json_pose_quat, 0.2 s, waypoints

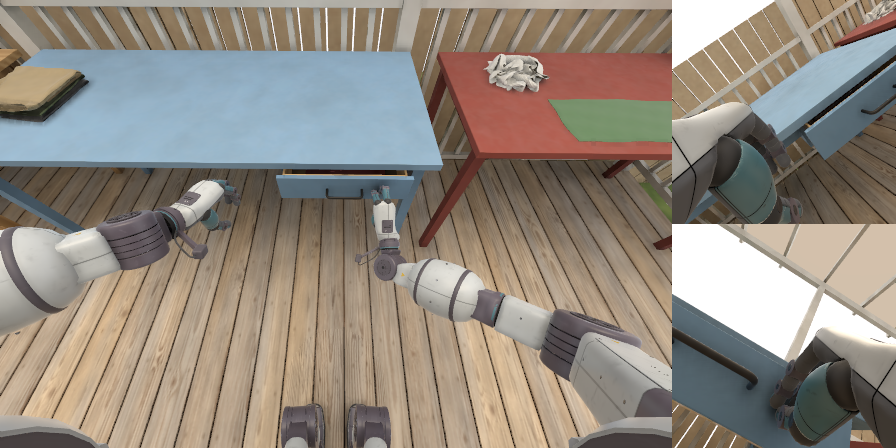R 744 -139 712, 97 4 -25, 25 0 97, 0, tips 18 49 150, 32 61 154, 5 65 153. L 583 286 839, 33 -8 -94, -92 20 -34, 43, tips 22 -26 153, 30 -89 154, 6 -90 154. Base. Head 0 58. Camera 198 0 1393, 53 0 -85, 0 -100 0
{"right": {"position": [0.744, -0.139, 0.712], "rotation": [0.423, 0.549, 0.569, 0.443], "gripper": 0.000, "thumb": [0.018, 0.049, 0.150], "index": [0.032, 0.061, 0.154], "middle": [0.005, 0.065, 0.153]}, "left": {"position": [0.583, 0.286, 0.839], "rotation": [0.106, -0.616, 0.768, -0.137], "gripper": 0.043, "thumb": [0.022, -0.026, 0.153], "index": [0.030, -0.089, 0.154], "middle": [0.006, -0.090, 0.154]}, "base": [0.000, 0.000, 0.000], "head": [0.001, 1.012]}

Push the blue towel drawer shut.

{"right": {"position": [0.773, -0.141, 0.710], "rotation": [0.426, 0.550, 0.564, 0.445], "thumb": [0.023, 0.080, 0.136], "index": [0.030, 0.045, 0.145], "middle": [0.006, 0.056, 0.149]}, "left": {"position": [0.584, 0.286, 0.838], "thumb": [0.021, -0.026, 0.153], "index": [0.030, -0.090, 0.154], "middle": [0.006, -0.090, 0.155]}, "head": [0.002, 1.012]}
